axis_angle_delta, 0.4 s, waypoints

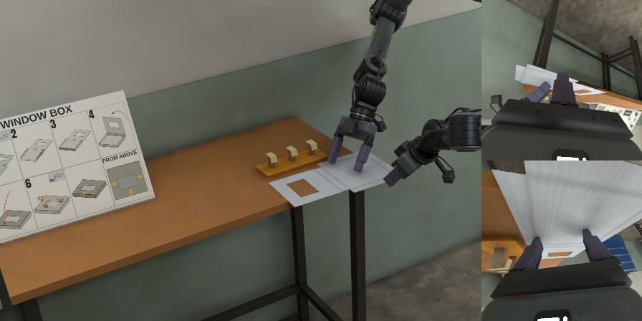R 431 -203 819, 56 16 -81, -27 96 0, 78. L 419 -31 836, 19 -62 -77, 96 29 0, 0. Base. Camera 1454 1162 1709, -41 -79 -45, -86 50 -9

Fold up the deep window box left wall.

right position: -0.6 0.1 -0.4; rotation: -0.38 0.53 0.76 0.8; gripper: 7.9
left position: -0.1 0.0 0.0; rotation: 0.24 0.90 -0.37 0.1; gripper: 0.1
base: 0.0 0.0 0.0
